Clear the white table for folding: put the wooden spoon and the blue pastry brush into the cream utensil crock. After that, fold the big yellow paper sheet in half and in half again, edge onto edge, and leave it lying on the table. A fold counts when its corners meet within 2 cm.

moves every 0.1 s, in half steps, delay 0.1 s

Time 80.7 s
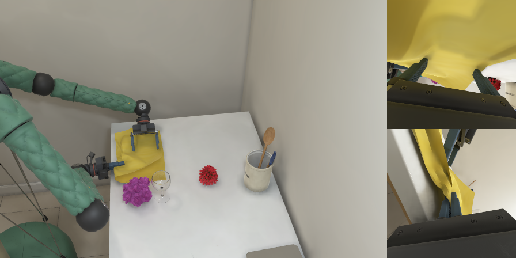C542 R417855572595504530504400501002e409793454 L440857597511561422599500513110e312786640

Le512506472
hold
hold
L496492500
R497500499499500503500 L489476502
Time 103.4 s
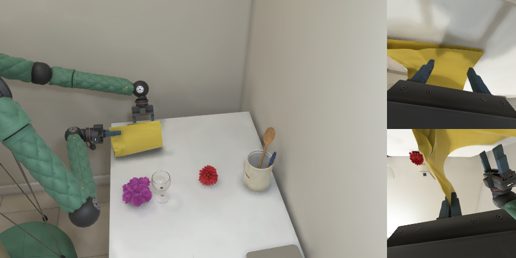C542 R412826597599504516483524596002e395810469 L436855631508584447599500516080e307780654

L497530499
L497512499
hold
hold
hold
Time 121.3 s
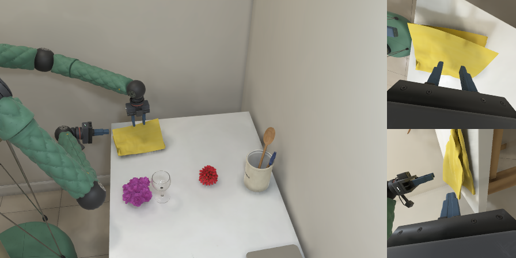C542 R393844619594517529482598500000e396814492 L433834622498600499595502530040e313765661

R552504523 L555530551502500496500
R543516519 L542544541
R530524513 L528548532
R516528507 L509552525
R506528506 L497550518
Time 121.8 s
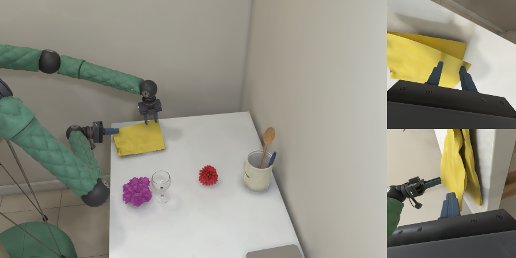C542 R404848624594517529482598500000e400812494 L445844634500600500595500530040e322762653

R498530504 L491548517
R498530504 L494544513
R499528503e498502513 L495544507
R499524503 L494542506
R499518503 L495534503
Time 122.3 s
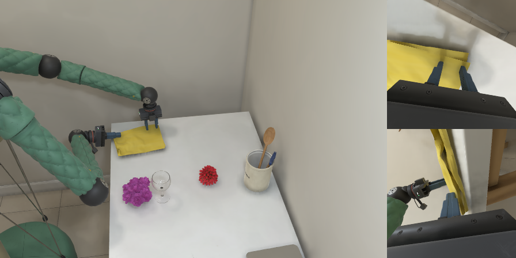C542 R405857625594517529482598500000e398813496 L444857637500600500595500530040e323766649

R497514502 L496526500
R497506499 L497512499
hold
hold
hold
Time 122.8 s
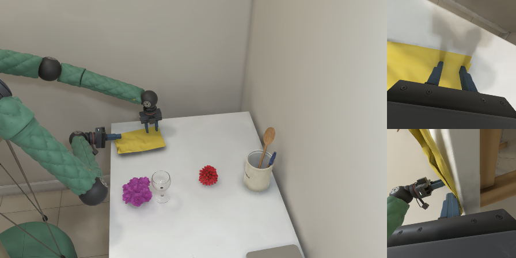C542 R405859625594517530482598500000e398814497 L444862638500600500595500530040e323768646

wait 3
L497486499
L497468499e503496498
L498450497
L497442495500500500520
L497430488
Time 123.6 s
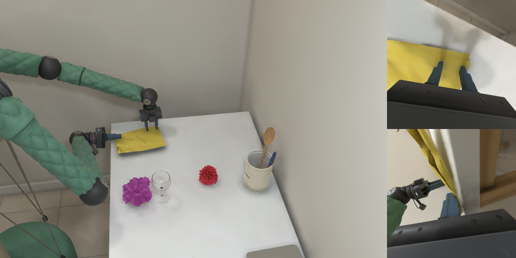C542 R405859625594517529482598500000e398814497 L444857638500600500595500530040e322767648

L493424481
L492420470
L492420463
L493434467
L493454476
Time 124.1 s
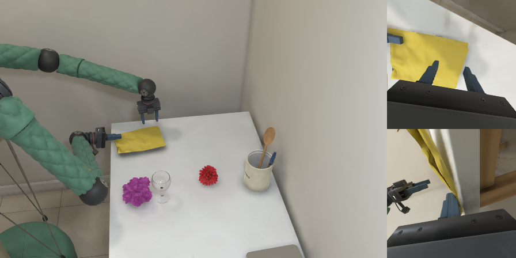C542 R405859625594517529482598500000e398814497 L443837631500600500595500530060e321760656

L496474489
hold
hold
R497502499
R497504499
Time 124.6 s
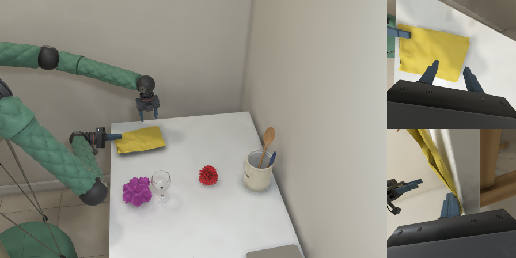C542 R405859625594517530482598500000e398814497 L443833629500600500595500530060e321759657

hold
hold
hold
R497490499499500503500
R496474498
R495460496
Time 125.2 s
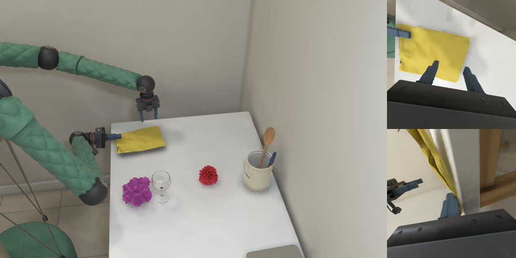C542 R405859625594517529482598500000e398814497 L443833629500600500595500530060e321759657

R490454494
R467458487
R446462478502500499500
R428470472503500501500
R428476472
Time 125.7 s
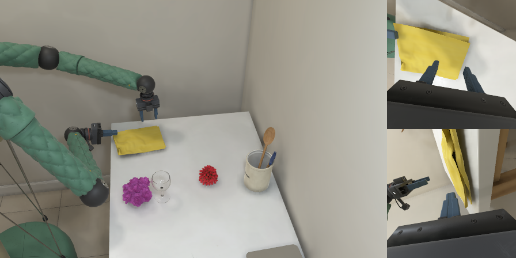C542 R399850622594518530481598500000e398813494 L443833629500600500595500530060e321759657

R438484476502500499500
R457488481
R477494492
hold
R497498499
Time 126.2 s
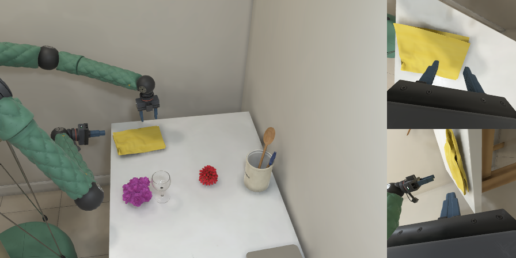C542 R387846617594518530481598501000e394816492 L443833629500600500595500530060e321759657

hold
R500498500 L496496500499498498540
R507500505 L499500505497492499540e507510484
R517500513 L502504511498484501540
R529502522 L506508515497474502540
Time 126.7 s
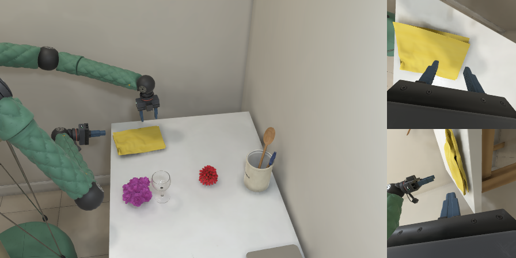C542 R388847619594517530481598501000e394815493 L444834630500600499594501535083e321761656

R538506529 L509508520496466500527
R542512533497500499500 L511512524496460500500
R539518531 L511512524496460500500
R527524523 L509512525496460500500
R514528513 L509512525496460500500
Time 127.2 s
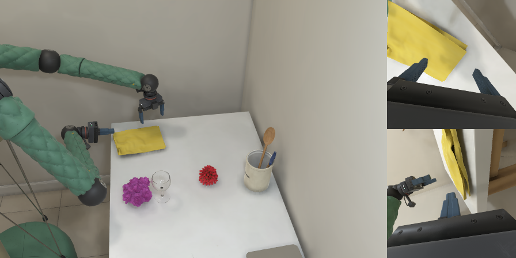C542 R398850626594517529482598500000e396814497 L447837635500600495579503561110e322762654

R504530507 L511510524496462500500
R502528503 L511510524496460500500
R500522500 L509510525496460500500
R497516499 L509512525495460499500
R497514499 L511512524495462499500
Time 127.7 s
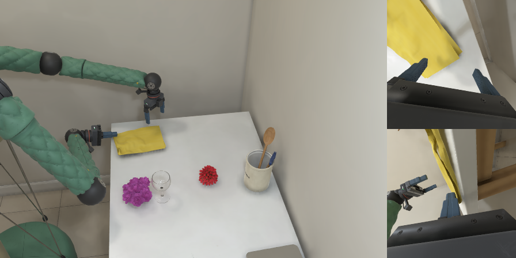C542 R400857627594518529482598500000e395815498 L450841642501600491553507585110e324763650

R497514499 L511512524496462500500
L512512525494460501500
R497504499 L510512526494460501500
L509512525496460500500
L511512524496462500500
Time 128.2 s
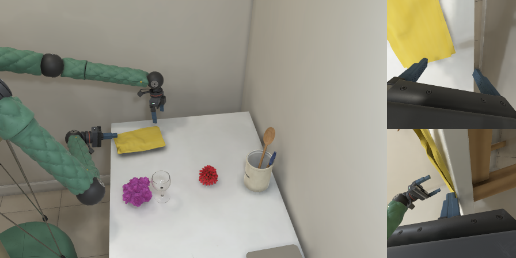C542 R399859627594517529482598500000e394816499 L454845648504599486520512597110e327763646

L509512525496462500500
L510508522496464500500
L506504518497472499500
L501502513498478501500
L497500506
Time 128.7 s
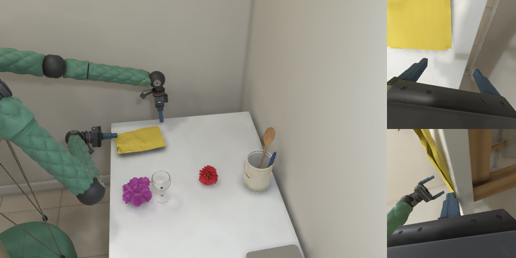C542 R399859627594517529483598500000e394816499 L457848654508598485491516598110e331761641

L497496499500496500500
hold
hold
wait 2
L495492499
hold
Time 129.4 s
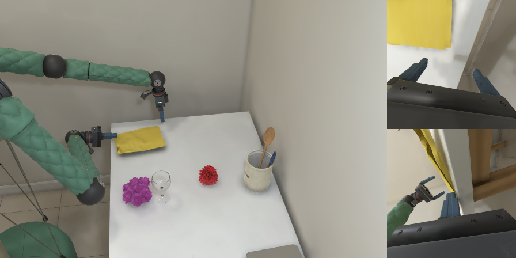C542 R399859627594517529483598500000e394816499 L458849654508598485488516598110e332760640

hold
hold
R497488499
R496470498
R489452493
R477448483500500500540
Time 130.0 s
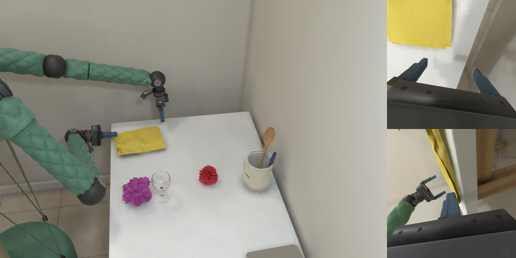C542 R399855626594518529482598500000e396815498 L458849654508598485487516598110e332760640

R453454470503500501540
R435466459503500501540e491504484
R435476459502500499529
R453482470
R475490484
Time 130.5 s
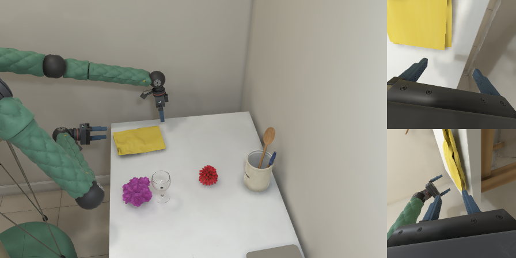C542 R387847619594518530481598501049e394816494 L457848654508598485488516598110e332761641

R491496496500502500500
hold
hold
L486502492504494502460
L477512483507488505460
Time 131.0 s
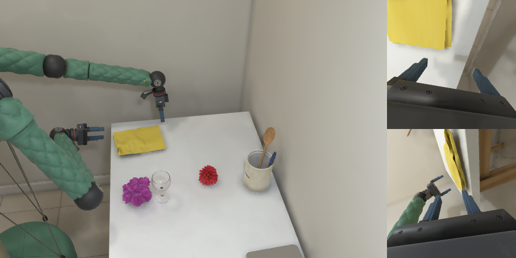C542 R385846618594518529481598501049e393816493 L458849654508599485487516598110e332760640

L469522474514482508460e496524481
L465526472516480512460
L468524472515482510460
L475516480511486507460
L485506490505494504462
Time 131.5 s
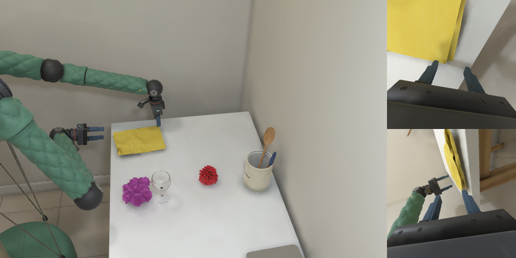C542 R385846617594518529481598501049e393816493 L451855648502600497472503596051e327767641

L494498497501498502500
hold
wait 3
L495506499500500500497
L494516497
L494522497
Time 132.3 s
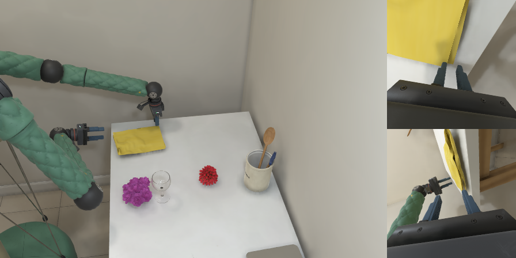C542 R385846618594518529481598501049e393816493 L450856648500600499470502595024e327768641

L496518498
L496516498
L495512499
L495506499
hold
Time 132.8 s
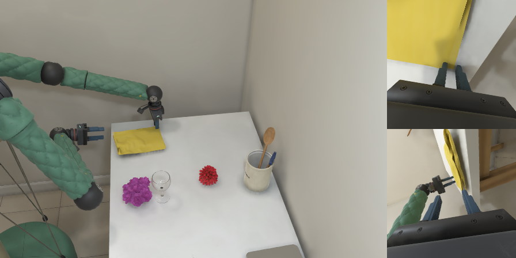C542 R385846617594518529481598501049e393816493 L450862647500600498470502595021e328769638

hold
hold
L495502499500500500497
L495502496500500500493
hold
L496502493
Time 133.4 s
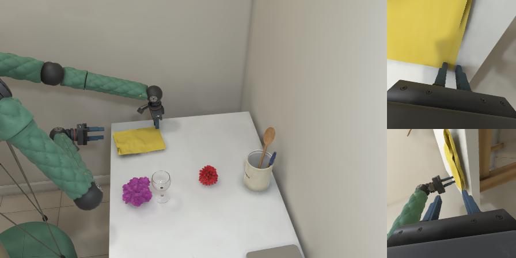C542 R385847618594518529481598501049e393816493 L450862647500600498470502595016e329769637

hold
hold
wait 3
L495504496500500500495
L496504493
hold
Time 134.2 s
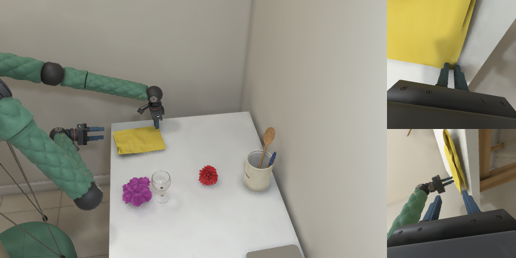C542 R385847618594518529481598501049e393816493 L450862646500600498470502595014e329769637

hold
hold
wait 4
L495498499
L495492499502500499512
L495490503
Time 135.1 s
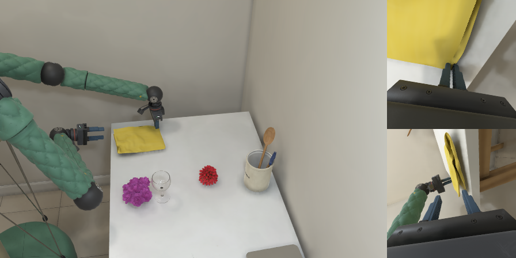C542 R385847618594518529481598501049e393816493 L450862646500600498470502595008e329769637

L492486507500500500511
L492480507
L493474504500500500504
L497468502
L498468501
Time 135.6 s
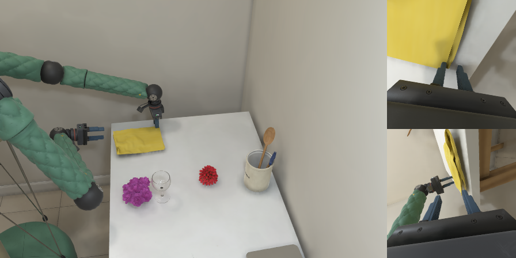C542 R385846618594518529481598501049e393816493 L449859647500600498470501595026e327769640

L498478501
L497488499
hold
hold
R505494504500500500460
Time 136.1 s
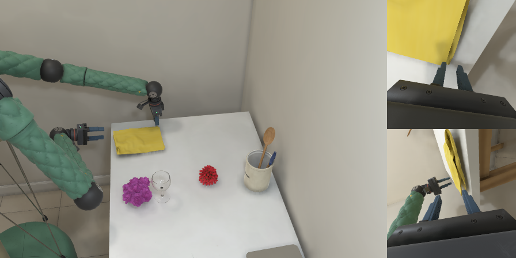C542 R385847618594518529481598501049e393816493 L450855647500600499470501595026e327767642

R511492507500500500460
R518490511500500500460
R520490511
R527490515499500498500
R531492517
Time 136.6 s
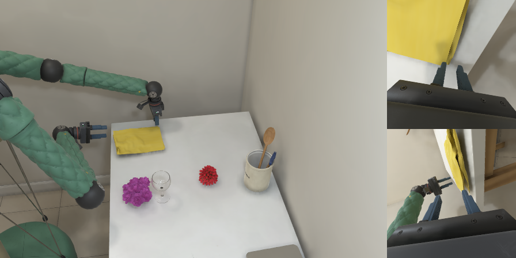C542 R389845620594518529481598501049e395815494 L450855647500600499470501595026e327767642

R539496519499500498460
R542500522500498500477
R546502524
R541506523
R530516515
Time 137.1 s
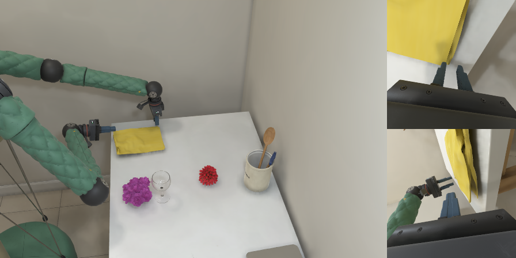C542 R400846625594517530482598501000e399813496 L450855647500600499470501595026e326768642

R517526509497500499500
R504532502
R498532501500500500500
R497534499
R497532499
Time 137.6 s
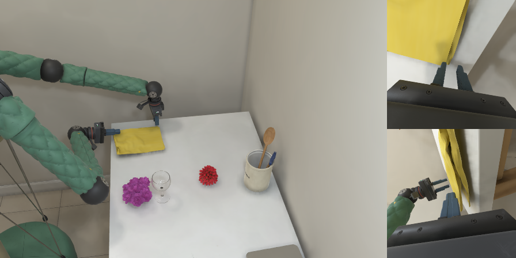C542 R404854627594518529482598500000e398814498 L450855647500600499470501595026e326768642

R497526499
R497516499
R497512499
R497510499
R497506499
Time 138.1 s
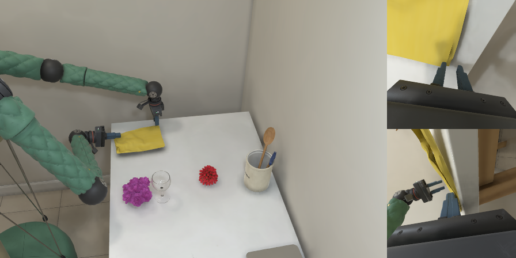C542 R404859627594517530482598500000e397814498 L450855647500600499470501595026e326768642

hold
hold
R497498499
R497492499
R497486499
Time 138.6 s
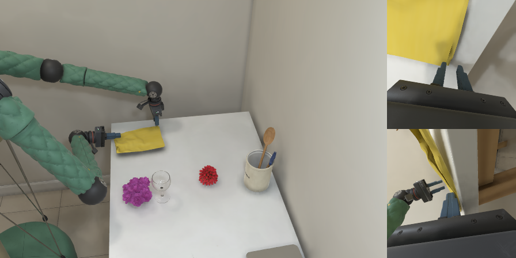C542 R404859627594517530482598500000e396815498 L450855647500600499470501595026e327767642

R497480499
R497470499
R497464499
R491458496
R482460492
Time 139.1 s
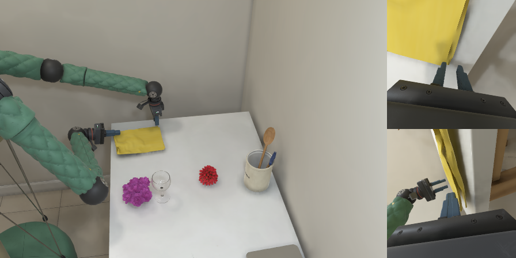C542 R404853627594518530481598500000e398814498 L450855647500600499470501595026e326768642

R465468483
R448476474502500499540
R436484470502500499540
R435488468502502499540
R444492470502500499534e485508495
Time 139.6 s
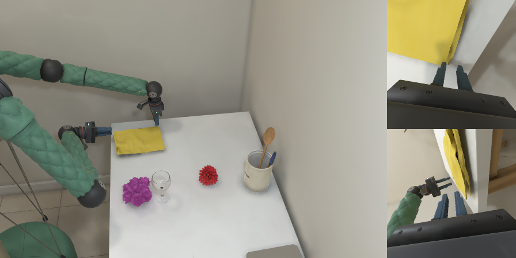C542 R393847622594518530481598501027e396814495 L450855647500600499470501595026e326768642

R454496476
R473496485500500500500
hold
hold
hold
R495490496500500500520 L496478500
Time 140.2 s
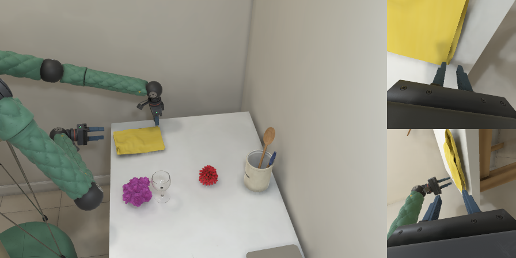C542 R385847617594518530481598501050e393816493 L450855647500600499470501595026e327767642

R494482490 L496456500500500500540
R491476484500498500500 L495438499499500498540
R492474482 L493434492500500500540
R491472480502498499500 L490428487500500500528
R491470480502498499500 L487422482e494488517
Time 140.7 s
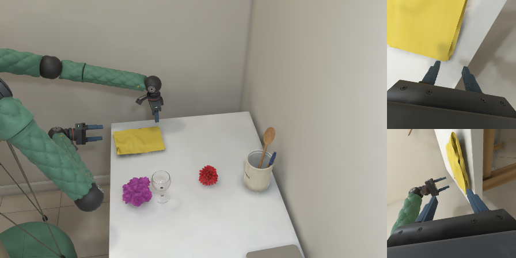C542 R384843615594518530481598501070e394815490 L449845647501600499470502595064e324766648

R492470482500498500500 L484420479
R493470483500498500500 L483426478
R494476485 L485436481
R493482488 L487454485
L492472493
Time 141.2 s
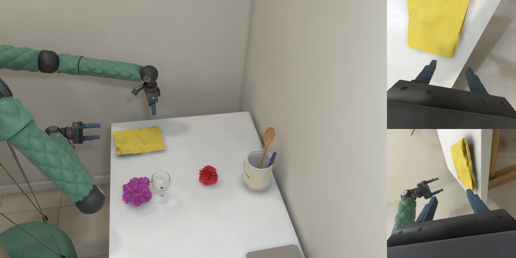C542 R383836610593518532481598501070e397813486 L446826642501600499470501595070e319763656

hold
L497496499
hold
hold
R497496499
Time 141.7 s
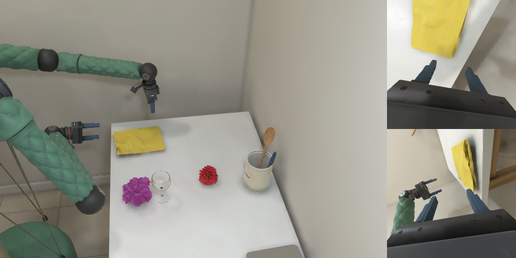C542 R382835609593518532481598501070e397813486 L446824641500600498470502595070e319762656

R497496499500498500500
hold
hold
hold
hold
hold
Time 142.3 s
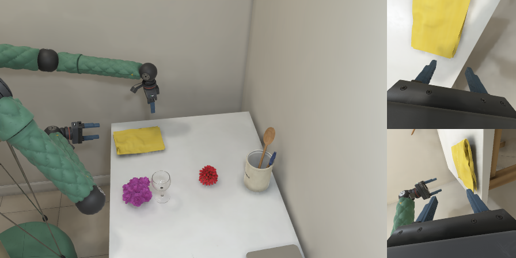C542 R382835609593518533481598501070e397813485 L446824641500600498470502595070e319762656

hold
hold
hold
hold
hold
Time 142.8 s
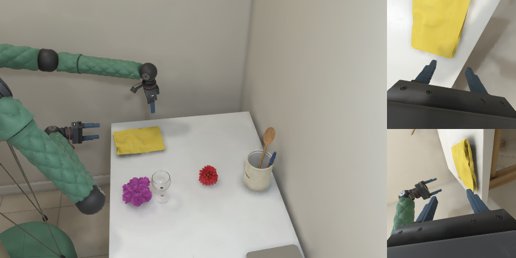C542 R382835609593518533481598501070e397813485 L446824641500600498470502595070e319762656

done
